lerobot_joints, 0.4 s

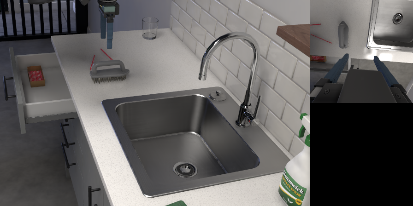R joints 86 103 -83 129 104 -87 44, 349 -103 1137, 0 0 -100, 0 -100 0, 80. Torso joints 698. Camera -10 -1503 1764, 32 79 -52, 94 -33 7
{"j1.pos": 85.6, "j2.pos": 103.3, "j3.pos": -83.5, "j4.pos": 128.8, "j5.pos": 104.4, "j6.pos": -86.8, "j7.pos": 43.5, "grip.pos": 100, "t1.pos": 697.9}

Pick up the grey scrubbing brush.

{"j1.pos": 69.6, "j2.pos": 100.0, "j3.pos": -94.7, "j4.pos": 128.0, "j5.pos": 95.1, "j6.pos": -80.2, "j7.pos": 57.6, "grip.pos": 100, "t1.pos": 697.5}
